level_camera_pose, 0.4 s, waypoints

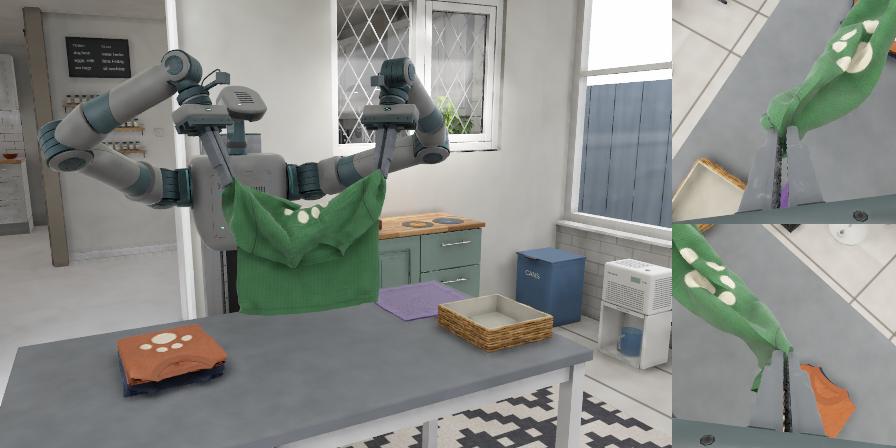R -231 117 1136, 38 90 -21, -48 0 -88, 3. L 102 119 1252, -20 90 -39, -89 0 45, 7. Base. Camera 517, 0 19 98, 100 1 0
R442529534538590479452500412003 L525530563480590461411500545007 B500500500

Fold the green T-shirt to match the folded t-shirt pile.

R453531517541587471444499417005 L538531553479587455409500542007
